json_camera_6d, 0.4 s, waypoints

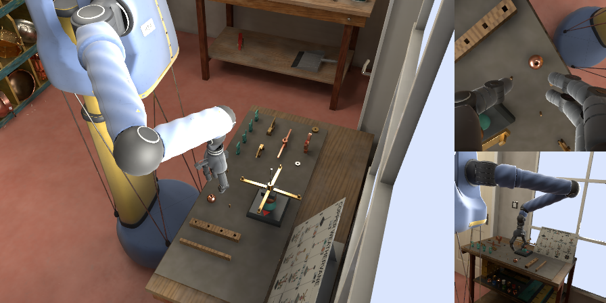R -42 119 1667, 1 68 74, -48 -65 59, 54, tips 0 -39 177, 15 37 178, -15 37 178. Base. Camera 1413, -3 -70 -72
{"arm": {"position": [-0.042, 0.119, 1.667], "rotation": [-0.877, 0.357, -0.321, -0.480, -0.645, 0.595], "gripper": 0.054, "thumb": [0.000, -0.039, 0.177], "index": [0.015, 0.037, 0.178], "middle": [-0.015, 0.037, 0.178]}, "base": [0.000, 0.000, 0.000]}

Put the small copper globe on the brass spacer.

{"arm": {"position": [-0.064, 0.155, 1.712], "rotation": [-0.877, 0.362, -0.316, -0.480, -0.641, 0.599], "gripper": 0.054, "thumb": [0.000, -0.039, 0.177], "index": [0.015, 0.038, 0.178], "middle": [-0.015, 0.037, 0.178]}, "base": [0.000, 0.000, 0.000]}
